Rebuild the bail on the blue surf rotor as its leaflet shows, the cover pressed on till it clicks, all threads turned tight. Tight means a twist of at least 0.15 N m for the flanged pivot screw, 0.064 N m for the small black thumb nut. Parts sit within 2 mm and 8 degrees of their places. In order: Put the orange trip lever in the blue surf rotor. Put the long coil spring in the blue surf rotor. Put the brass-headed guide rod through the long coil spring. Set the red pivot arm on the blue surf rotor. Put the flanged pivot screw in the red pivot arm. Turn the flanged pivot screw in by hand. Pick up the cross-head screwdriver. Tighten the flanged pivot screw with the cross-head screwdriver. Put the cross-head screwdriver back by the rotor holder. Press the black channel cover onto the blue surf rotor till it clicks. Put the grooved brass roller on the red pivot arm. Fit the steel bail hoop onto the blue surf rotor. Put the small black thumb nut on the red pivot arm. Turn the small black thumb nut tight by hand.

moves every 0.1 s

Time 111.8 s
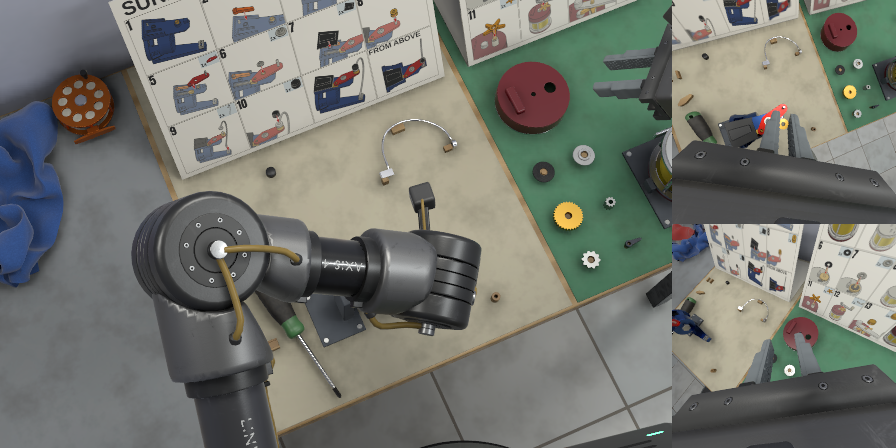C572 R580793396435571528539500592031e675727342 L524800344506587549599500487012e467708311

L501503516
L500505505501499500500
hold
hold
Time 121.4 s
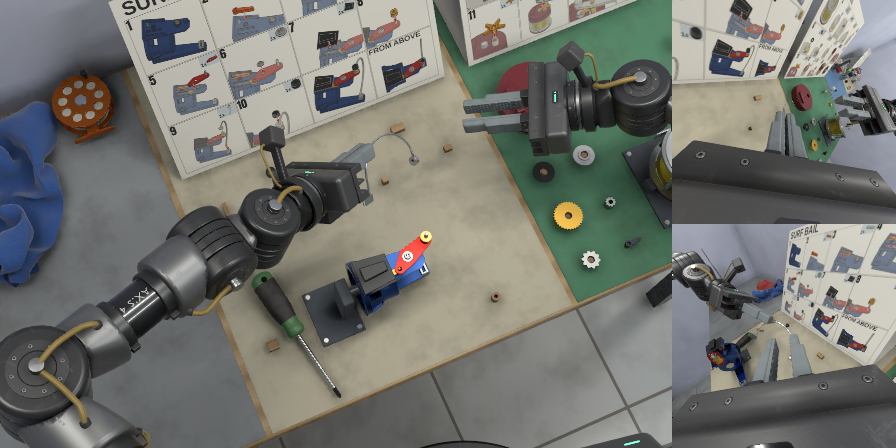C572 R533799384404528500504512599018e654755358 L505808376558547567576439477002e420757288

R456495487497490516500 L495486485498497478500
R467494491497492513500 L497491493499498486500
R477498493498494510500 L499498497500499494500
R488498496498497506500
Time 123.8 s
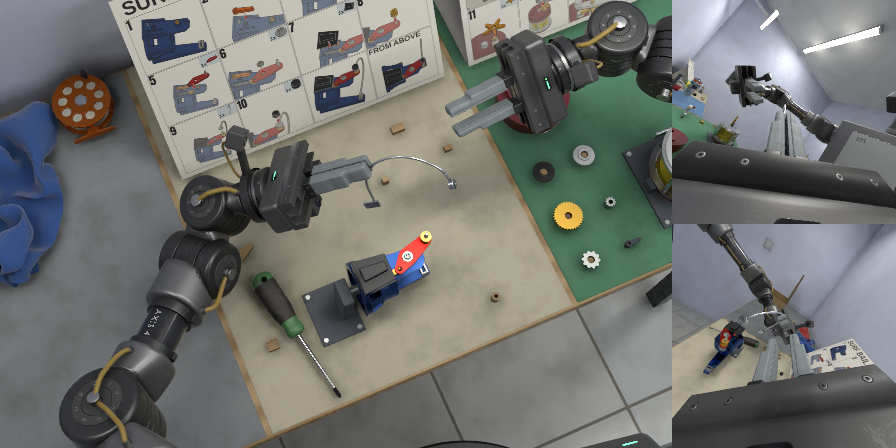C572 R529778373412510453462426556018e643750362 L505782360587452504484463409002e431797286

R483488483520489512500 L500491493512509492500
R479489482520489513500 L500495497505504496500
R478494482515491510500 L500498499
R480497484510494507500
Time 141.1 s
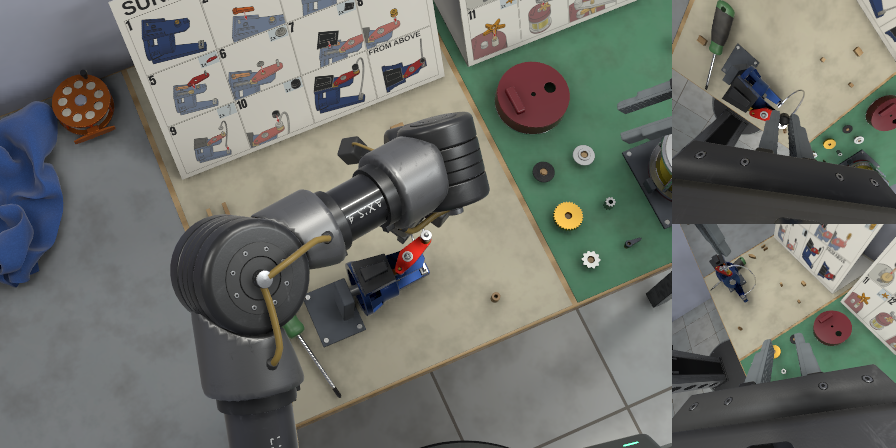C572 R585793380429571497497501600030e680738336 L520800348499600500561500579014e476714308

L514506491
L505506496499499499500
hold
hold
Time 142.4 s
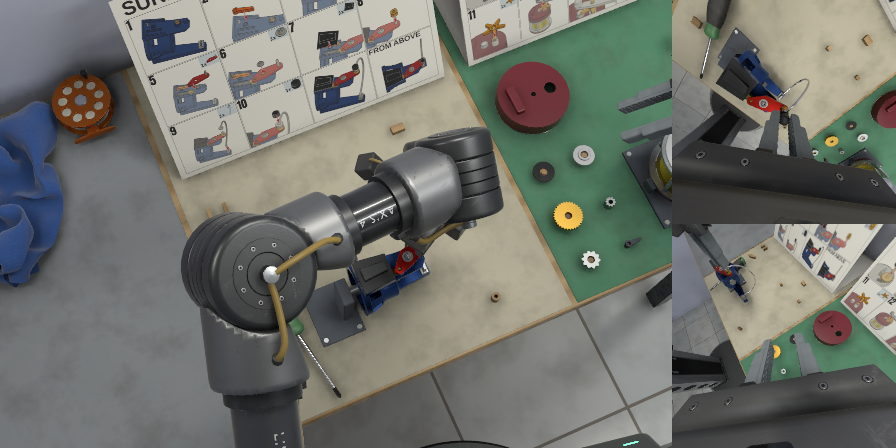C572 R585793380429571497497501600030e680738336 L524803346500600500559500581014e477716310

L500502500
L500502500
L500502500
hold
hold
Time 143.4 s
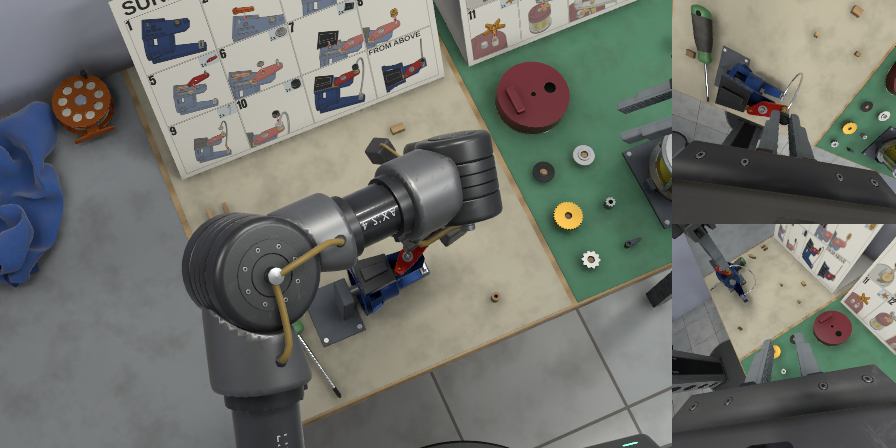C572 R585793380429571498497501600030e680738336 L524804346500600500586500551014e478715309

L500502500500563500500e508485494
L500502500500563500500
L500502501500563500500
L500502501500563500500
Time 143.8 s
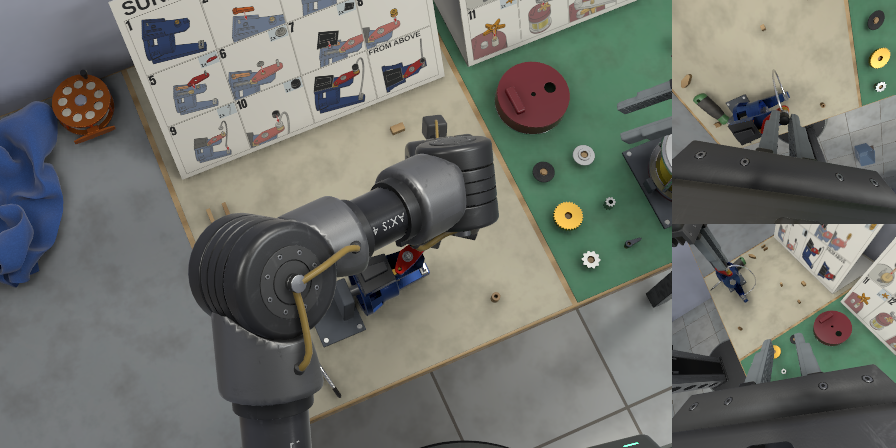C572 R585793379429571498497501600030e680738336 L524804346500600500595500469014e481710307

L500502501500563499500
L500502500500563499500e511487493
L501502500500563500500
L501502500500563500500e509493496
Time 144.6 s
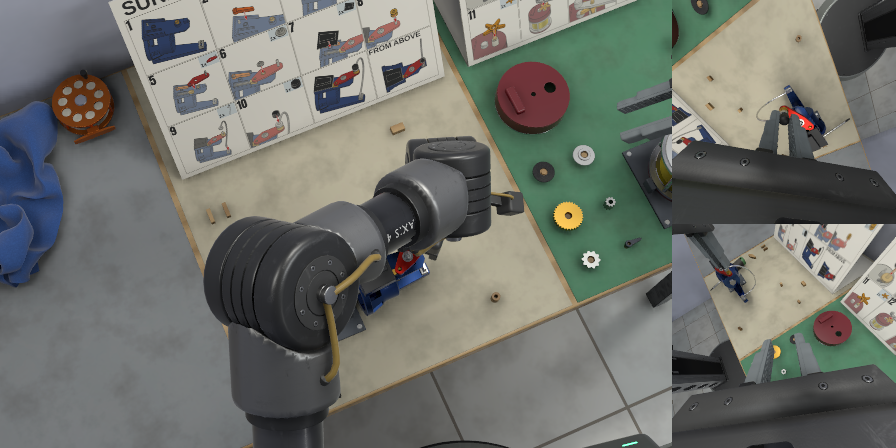C572 R585793380429571498497501600030e680738336 L524804346500600500459500409015e486703303

L501502500499518500500
hold
L499499500500496500500
L499499499500477500500
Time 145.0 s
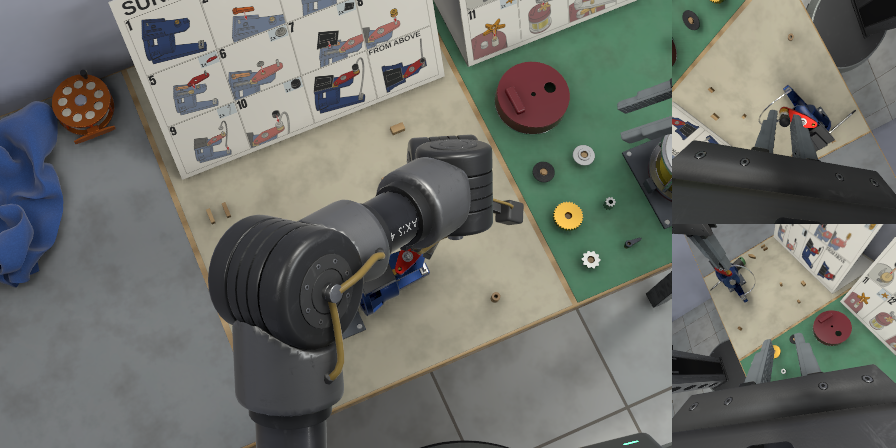C572 R585793380429571497497501600030e680738336 L524805346500600499456499410020e486704304

L500499499501455500500
L500500500500442500500
L500501500500439500500
L499500500500438500500
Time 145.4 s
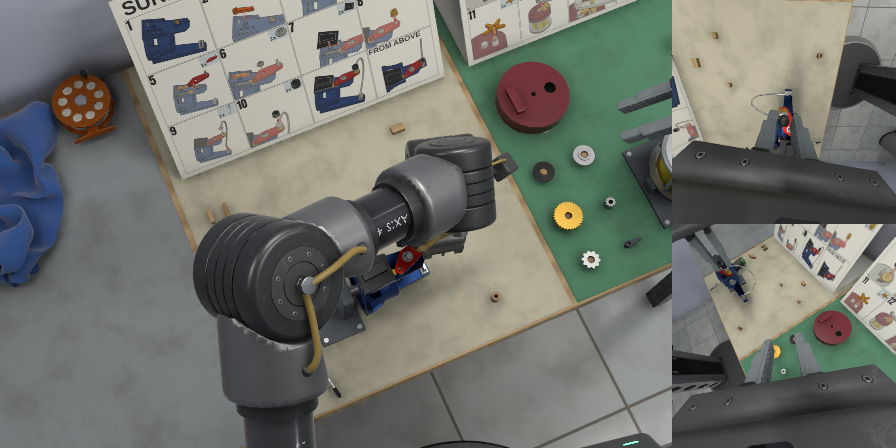C572 R585793380429571497497501600030e680738336 L524805346500600499530499405020e482708306

L499500500500438501500
L500500500500438501500
L500500500500439500500
L500500500500438500500
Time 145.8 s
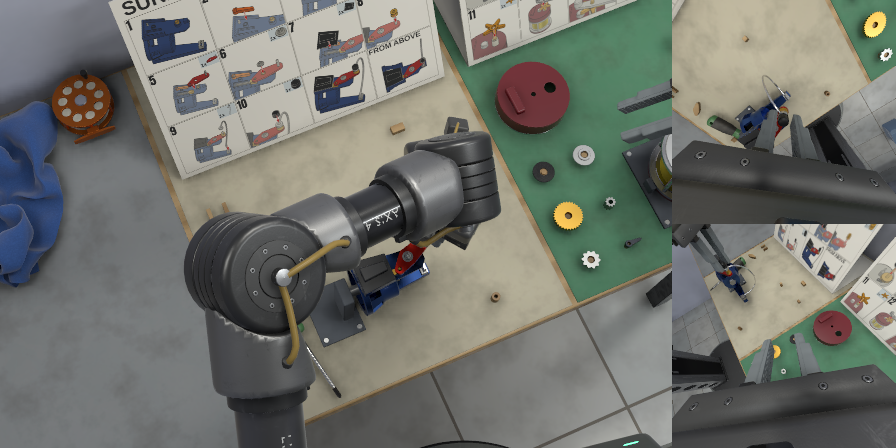C572 R585793380429571497497501600030e680738336 L524805346500600500591499459020e478714309

L499500500500439500500
L500500499500439501500e498509504
L500500499500439501500e501501501
L501500499500439501500e502499500
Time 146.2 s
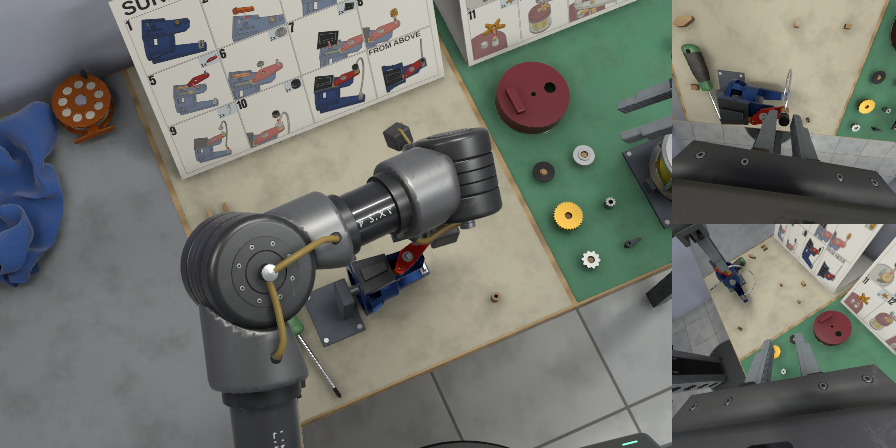C572 R585793380429571497497501600030e680738336 L524805346500600500592500540020e477717310

L500500500500438500500e502499500
L500500500500439500500e500501500
L499500500500439500500e500500500
L500500500500439500500e500501501
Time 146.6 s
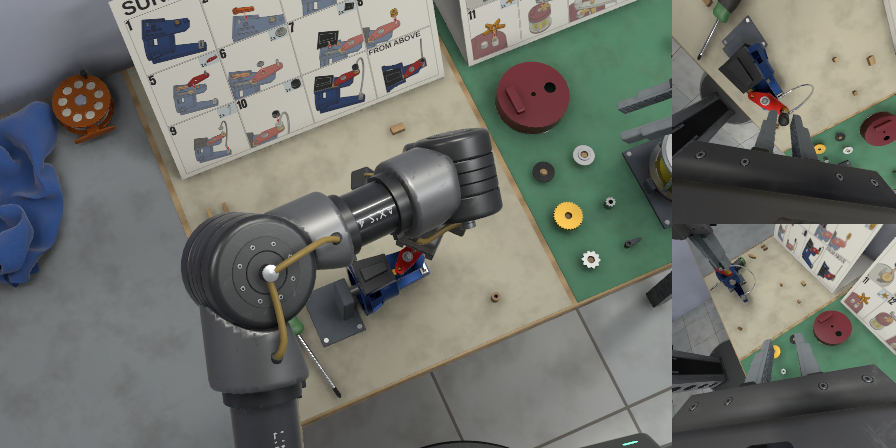C572 R585793380429571497497501600030e680738336 L524805346500600500532500595020e477717310

L500500500500438500500e501499500
L500500500500438500500e500501500
L500500499500439500500e501500500
L500500499500438500500e500501501
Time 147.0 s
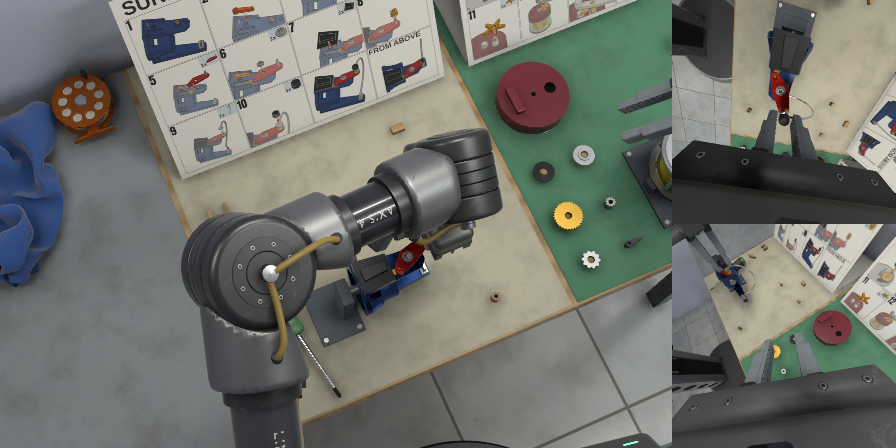C572 R585793380429571497497501600030e680738336 L524805346500600500451500587020e477717310

L500500500500443500500e501498500
L500500500500462500500
L500500500500483500500
hold
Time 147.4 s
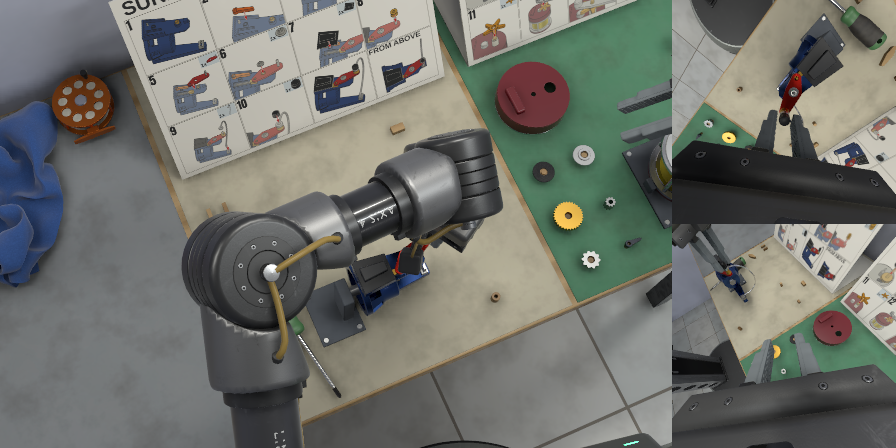C572 R585793380429571497497501600030e680738336 L524805346500600500418500557020e477717310

hold
hold
L499498499
L498497499500500500489
hold
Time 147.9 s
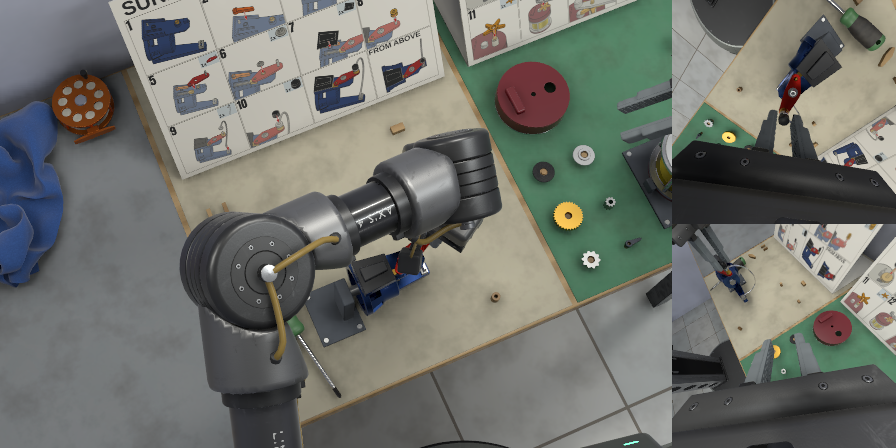C572 R585793380429571497497501600030e680738336 L524804346500600500418500557016e476717310

hold
hold
L499500500500504500500
L499500500500524500500
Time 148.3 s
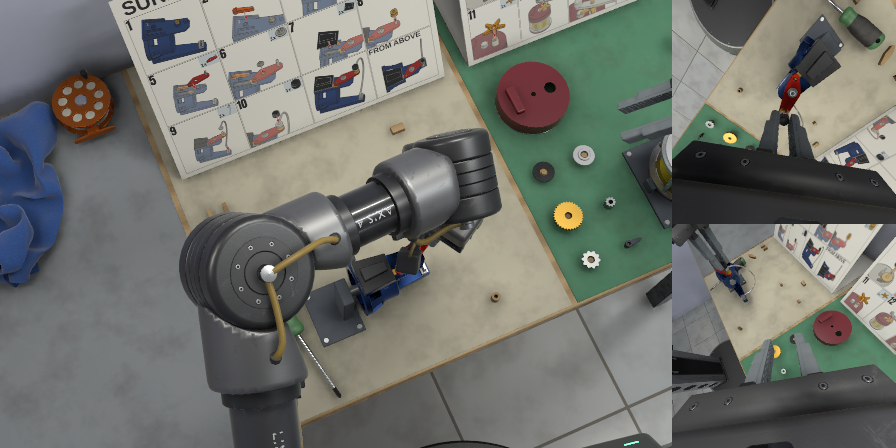C572 R585793380429571497497501600030e680738336 L524804346500600500420500560014e476717310

L499500500500545500490e506489495
L499500500500558500500
L500500500500560500500
L500500500500562500500e509486494
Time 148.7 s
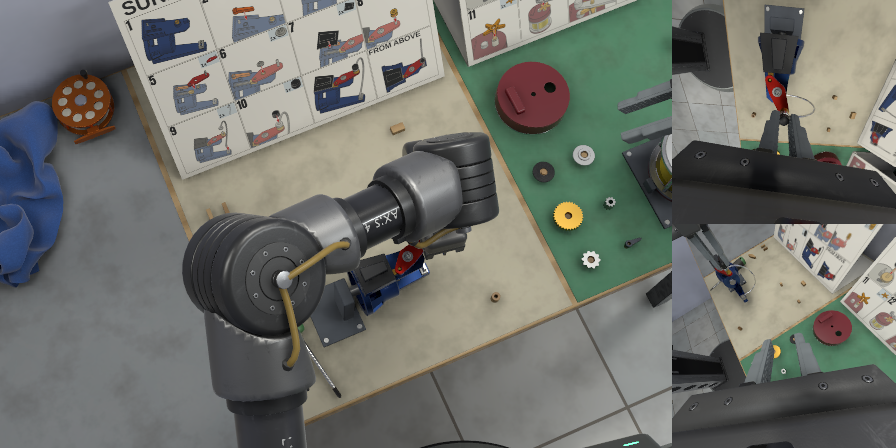C572 R585793380429571497497501600030e680738336 L524804346500600500484500599014e478712308

L500500500500562500500
L500500500500562500500
L500500500500561500500
L500500499500562500500e511486493
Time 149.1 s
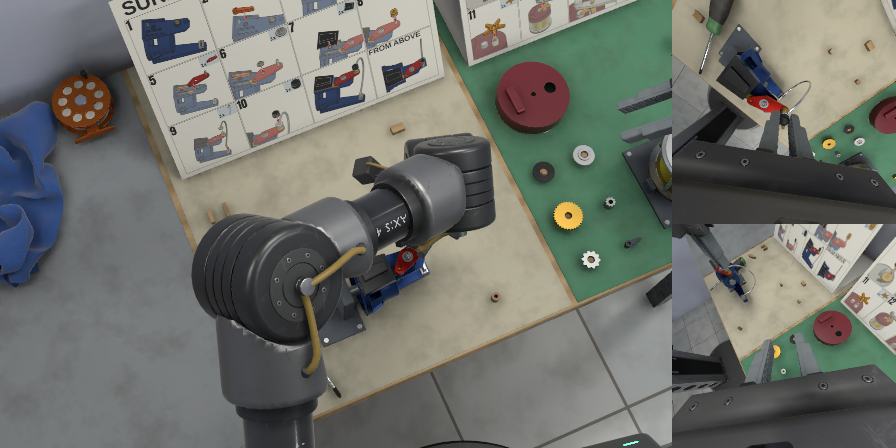C572 R585793380429571497497501600030e680738336 L524804346500600500563500577014e482708306

L499500499500561500500
L499500499500561500500
L499500499500561500500e505495497
L499500499500561500500e500500500
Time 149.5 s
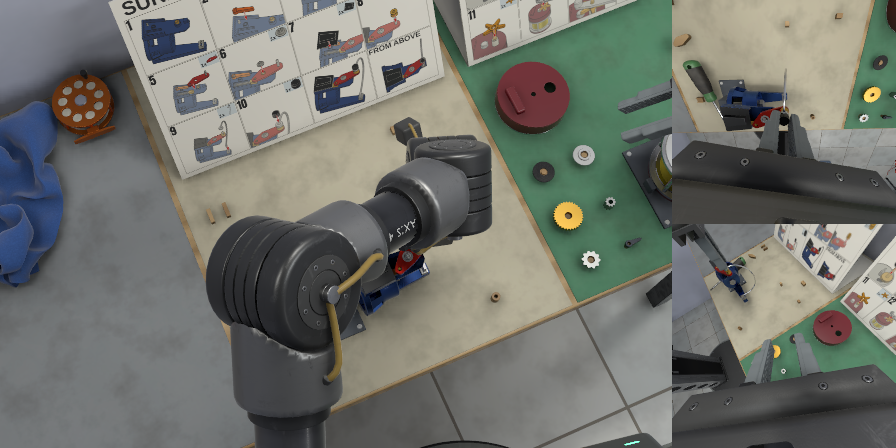C572 R585794380429571497497501600030e680738336 L524804346500600500600500505014e486703303

L499500499500561500500
L499500499500562500500e499500500
L499500499500562500500e498501501
L499500499499562500500
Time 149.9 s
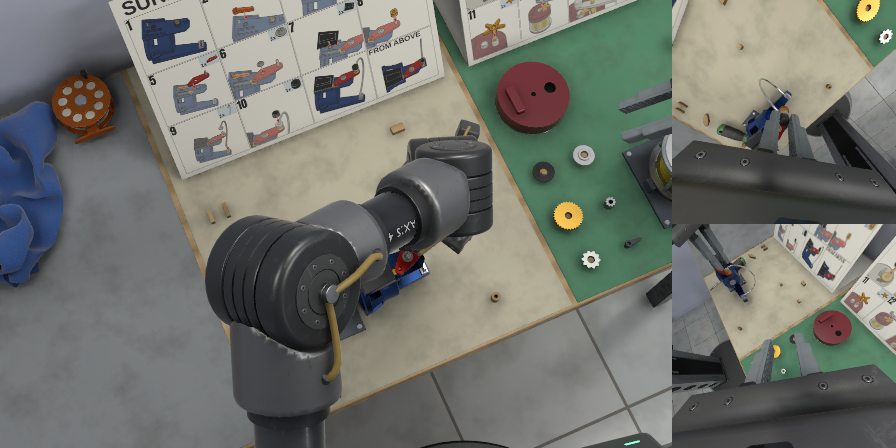C572 R585793380429571497497501600030e680738336 L524804346500600500571500429014e485703303

L499500499499562500500e499500500
L498500499500561500500
L498500499500561499500e497501500
L498500499500561500500e498502501
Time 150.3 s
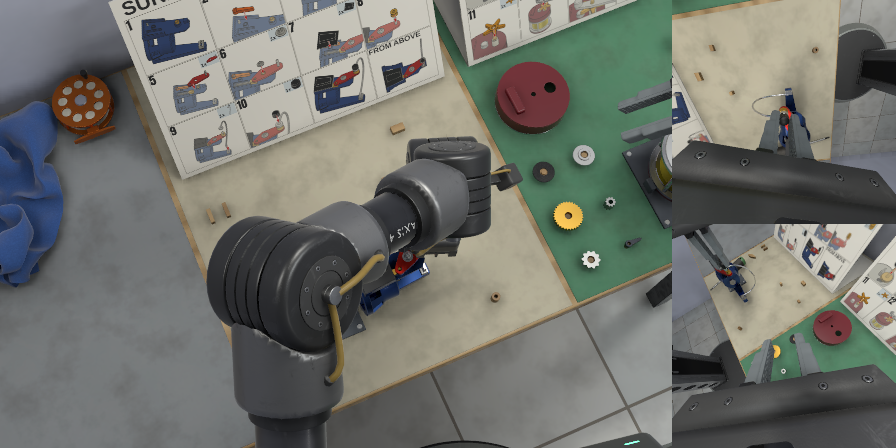C572 R586794380429571497497501600030e680738336 L524804346500600500495500400014e486703303

L498500500500557500510
L498500500499538500507
L499500500500516500500
L501500500500503500500
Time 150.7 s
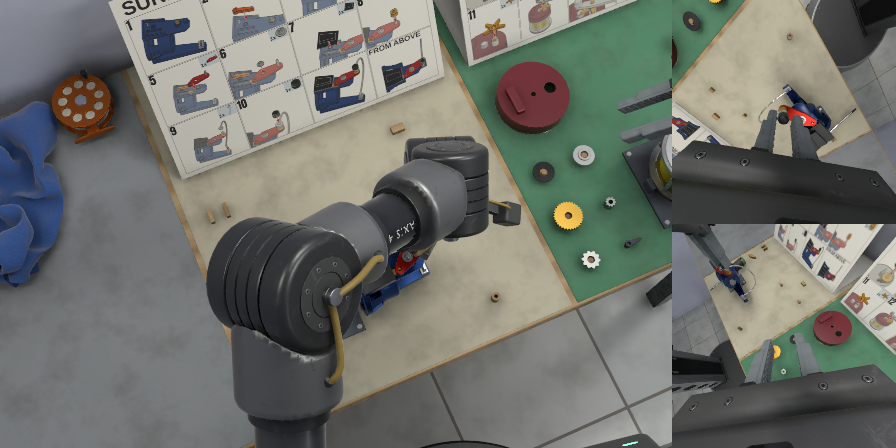C572 R585793380429571497497501600030e680738336 L524804346500600500452500412021e486702303

L500500500500496500500
L500500500500477500500
L500500500500455500500
L500500500500442500500
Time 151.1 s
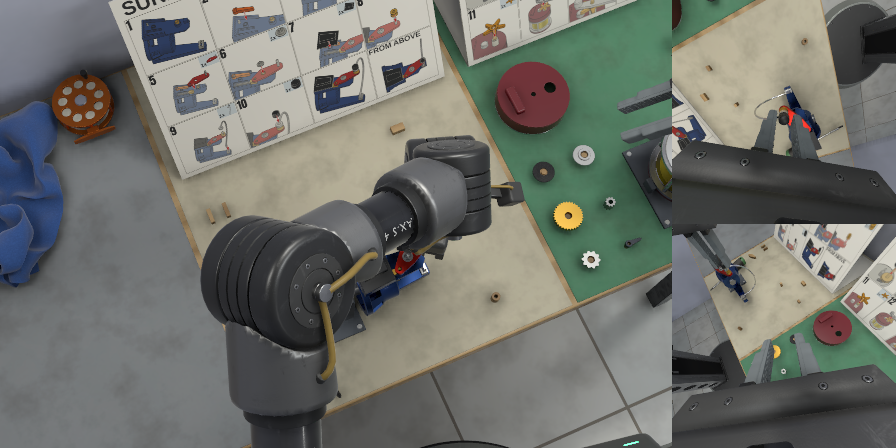C572 R585793380429571497497501600030e680738336 L524804346500600500490500401021e485704304

L499500500500439500500
L499500499500439500500
L500500499500439500500
L500500500500439501500
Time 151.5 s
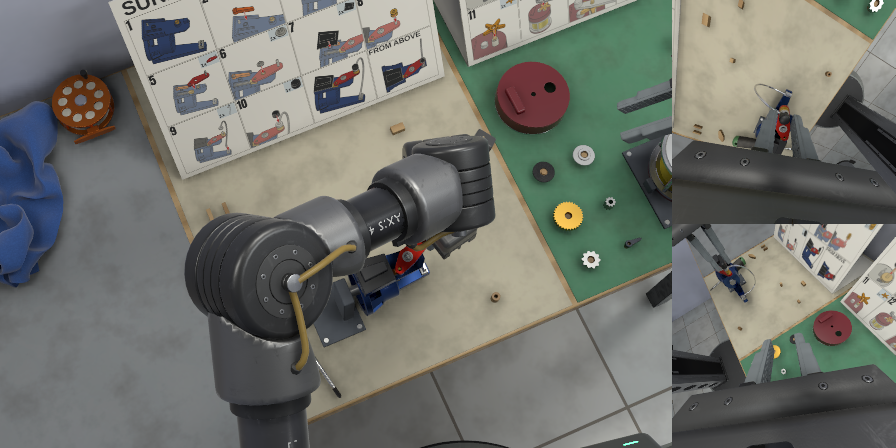C572 R585793380429571497497501600030e680738336 L524804346501600500566500425021e480709307

L500500500500439501500
L500500500500438500500
L500500500500439500500
L500500500500439500500
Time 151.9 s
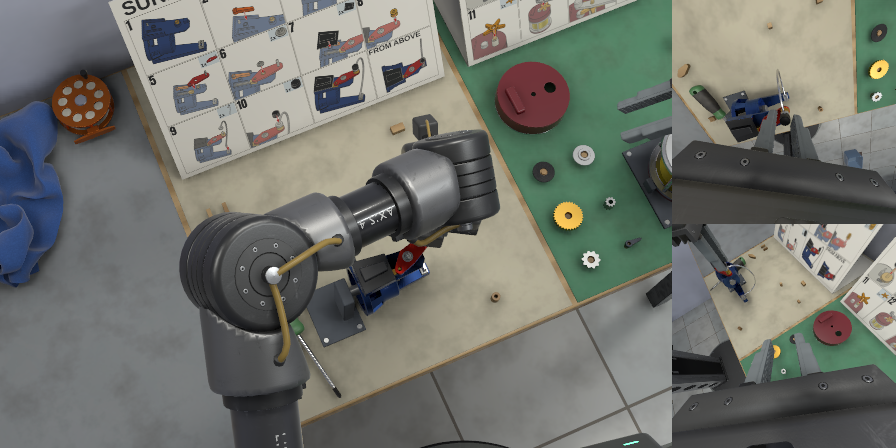C572 R585793380429571497497501600030e680738336 L524804346500600500600500500021e477715309

L500500499500438500500e500506503
L500500500500439500500e500501500
L500500499500438500500e503496499
L500500500500439500500
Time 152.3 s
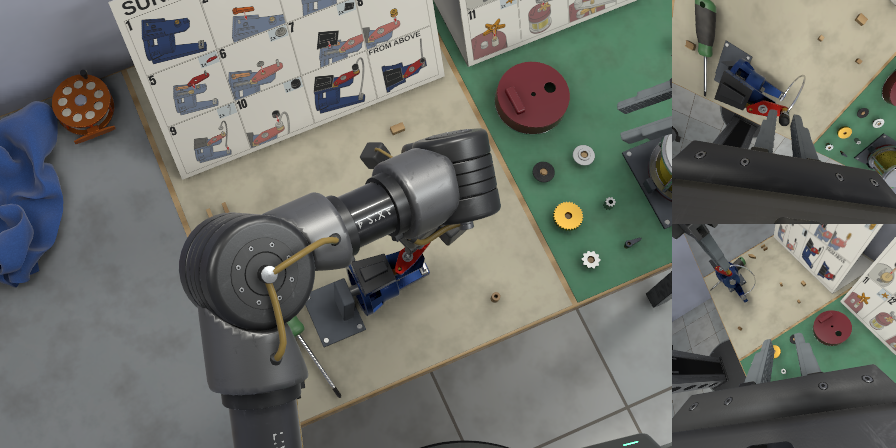C572 R585793380429571497497501600030e680738336 L524804346500600500567500574021e476717310

L500499500500439500500e502498500
L500500500499439500500e501500500
L500500499499439500500e502497499
L500500499500438500500
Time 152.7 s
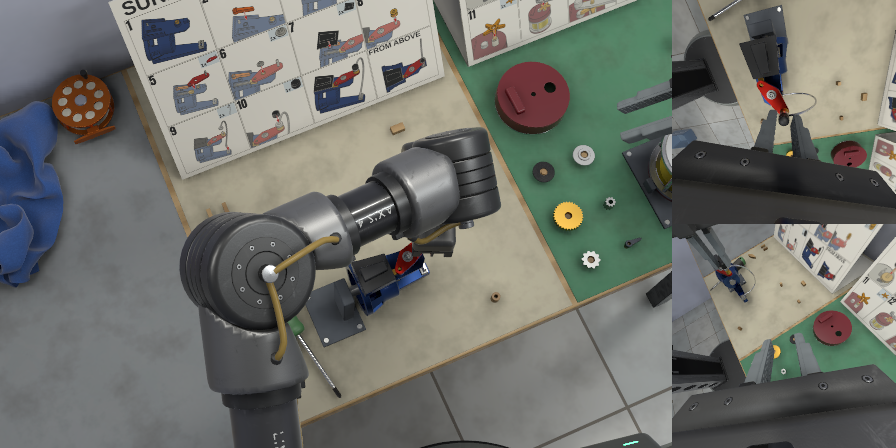C572 R585793380429571497497501600030e680738336 L524804346500600499490501600021e477717310

L500500500500438501500e501499499
L499500500500439500500e501500500
L499500500500443500500e503496499
L500499499500463500500
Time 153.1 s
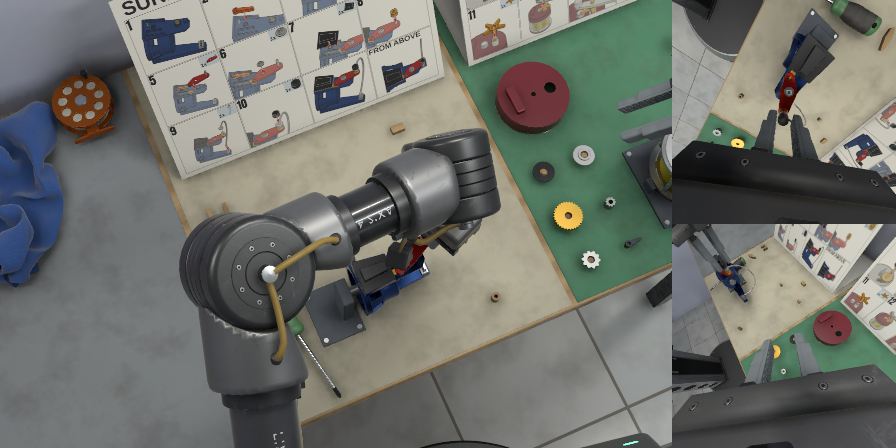C572 R585793380429571497497501600030e680738336 L524804346500600500422500563021e476717310

L500500500500484500500
L500500500
hold
hold
L500499499500500500488
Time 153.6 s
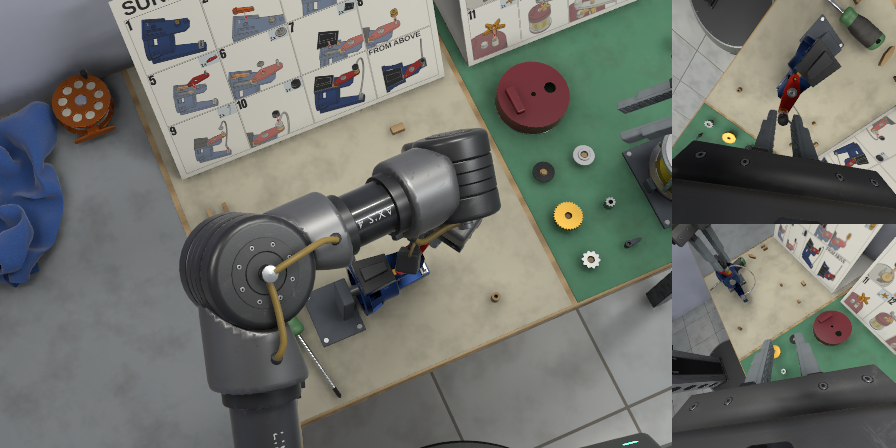C572 R585793380429571497497501600030e680738336 L524804346500600500418500558021e477716310

hold
L500500500
hold
L499500500500513500500
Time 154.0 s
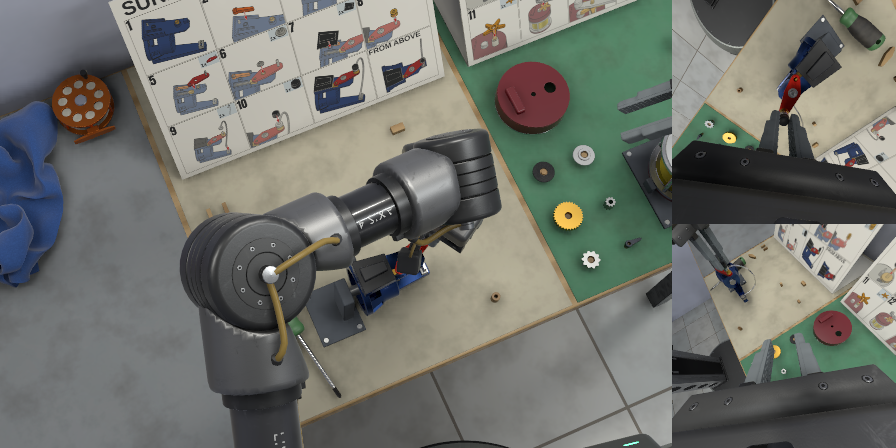C572 R585793380429571498497501600030e680738336 L524804346500600500418500557014e477716310

L499500500500535500494e505490496
L499500500500553500500
L500500500500560500500
L500500500500561500500e509486494
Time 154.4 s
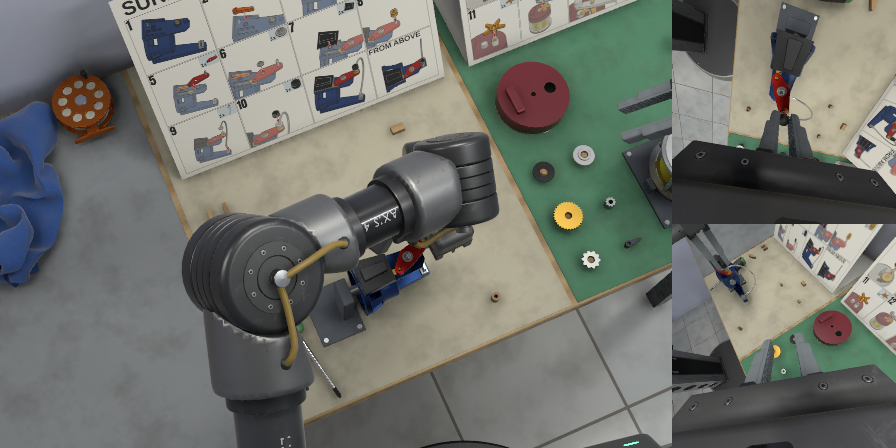C572 R585793380429571497497501600030e680738336 L524804346500600500465500594014e478713308

L500500500500561500500
L500500500500561500500
L500500500500562500500e510487493
L500500500500562500500
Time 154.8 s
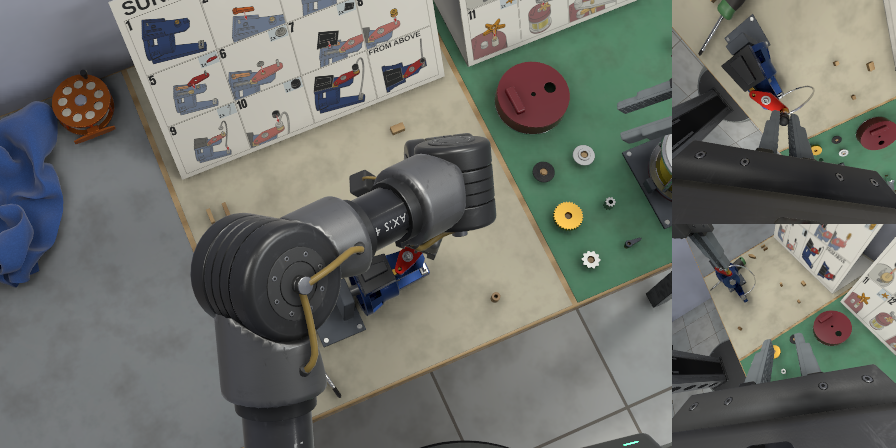C572 R585793380429571497497501600030e680738336 L524804346500600500546500589014e482707306

L500500499500562500500
L500500499500561500500
L499500499500562500500e504494497
L499501499500561500500e499500500
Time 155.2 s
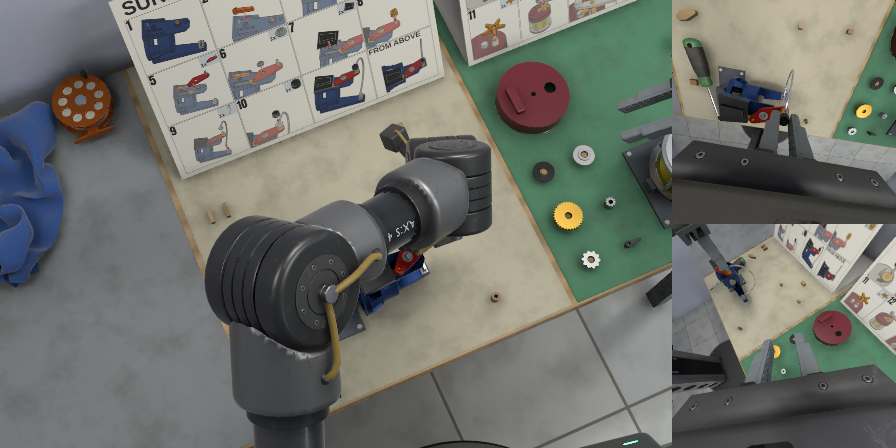C572 R585793380429571497497501600030e680738336 L524804346500600500597500526014e486703303

L499501499500562500500e498501501
L499501499499561500500e500500500
L499501499499561500500e499501500
L499501499500561500500
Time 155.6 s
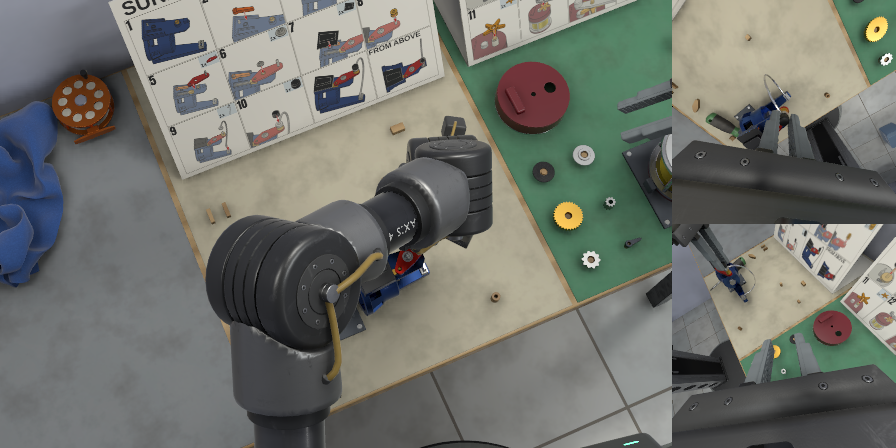C572 R585793380429571497497501600030e680738336 L524804346500600500583500445014e486704304

L499501499500561499500e498500500
L498501499500561500500e498501501
L498501499499561500500e498502501
L498501499500562500500e499501501
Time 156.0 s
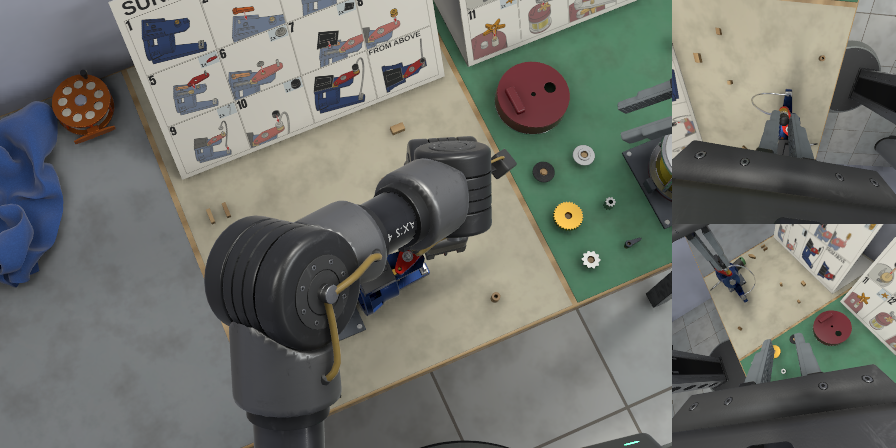C572 R585793380429571497497501600030e680738336 L524804346500600500515500401014e485703303

L498501499500561500500e501500500
L498501500500549500510e501500500
L498501500500526500507
hold
